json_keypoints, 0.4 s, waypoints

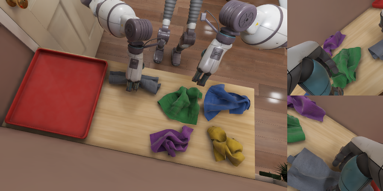R 687 -233 36, 0 0 -100, 99 -12 0, 57, tips 21 20 153, 30 97 155, 6 97 155. L 649 38 134, 0 1 -100, -98 19 0, 38, tips 21 -29 153, 30 -87 155, 6 -87 155. Base. Camera 980 -177 765, -29 -1 -96, -14 99 3
{"right": {"points": [686.8, -232.9, 156.4, 648.6, -228.9, 36.4, 724.8, -238.1, 36.3], "thumb": [21.4, 19.6, 153.4], "index": [30.1, 96.6, 155.2], "middle": [5.7, 97.1, 155.0]}, "left": {"points": [649.5, 37.6, 254.0, 620.9, 43.6, 134.1, 677.6, 32.9, 133.9], "thumb": [21.4, -28.9, 153.1], "index": [29.7, -87.1, 154.6], "middle": [5.6, -87.0, 154.9]}, "base": [0.0, 0.0, 0.000]}

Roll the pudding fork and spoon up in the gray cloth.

{"right": {"points": [687.2, -249.3, 189.6, 647.2, -245.0, 69.7, 726.6, -254.6, 69.6], "thumb": [21.5, 17.6, 153.4], "index": [30.1, 97.3, 155.2], "middle": [5.7, 97.8, 154.9]}, "left": {"points": [649.6, 37.8, 254.2, 621.0, 43.8, 134.3, 677.7, 33.1, 134.1], "thumb": [21.5, -28.9, 153.1], "index": [29.7, -87.2, 154.6], "middle": [5.6, -87.1, 154.9]}}
